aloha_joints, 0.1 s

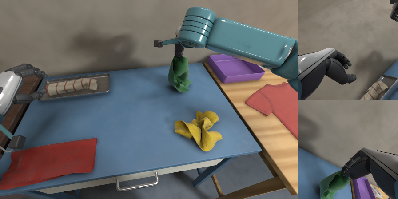R joints 95 38 -77 104 32 -89 78, 649 -195 987, 31 -8 -95, 91 -27 32, 0, tips 15 37 125, 22 47 125, 4 46 125. L joints 81 83 -91 134 -37 -39 113, 542 261 986, 78 -23 -59, -56 17 -81, 30, tips 15 -24 124, 21 -69 125, 4 -69 125. Torso joints 219. Base. Head -9 49. Camera 183 -12 1270, 65 -10 -75, -15 -99 0
[1.410, 1.449, -1.593, 2.342, -0.644, -0.688, 1.974, 0.31, 0.015, -0.024, 0.124, 0.021, -0.069, 0.125, 0.004, -0.069, 0.125, 1.656, 0.655, -1.337, 1.811, 0.558, -1.550, 1.353, 0.00, 0.015, 0.037, 0.125, 0.022, 0.047, 0.125, 0.004, 0.046, 0.125, 0.219, 0.000, 0.000, 0.000, -0.152, 0.850]

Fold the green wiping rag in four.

[1.373, 1.378, -1.589, 2.328, -0.806, -0.807, 2.061, 0.31, 0.016, -0.024, 0.124, 0.021, -0.069, 0.125, 0.004, -0.069, 0.125, 1.716, 0.644, -1.315, 1.831, 0.563, -1.535, 1.298, 0.00, 0.017, 0.055, 0.119, 0.020, 0.038, 0.121, 0.004, 0.041, 0.123, 0.219, 0.000, 0.000, 0.000, -0.149, 0.850]
